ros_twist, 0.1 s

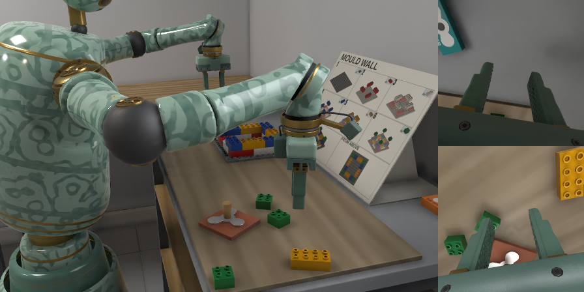R 443 -513 95, -1 1 -100, -46 -89 0, 41. L 575 284 112, 0 -1 -100, 99 -14 1, 41. Base. Camera 63 -1149 459, 32 88 -34, 93 -35 -3

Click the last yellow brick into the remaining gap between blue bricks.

right_twist: {linear: {x: -0.055, y: -0.203, z: -0.038}, angular: {x: 0.01, y: -0.04, z: -0.07}}
right_gripper: {position: 0.041}
left_twist: {linear: {x: 0.000, y: 0.000, z: 0.000}, angular: {x: 0.00, y: 0.00, z: 0.00}}
left_gripper: {position: 0.041}
cmd_vel: {linear: {x: 0.000, y: 0.000}, angular: {z: 0.00}}
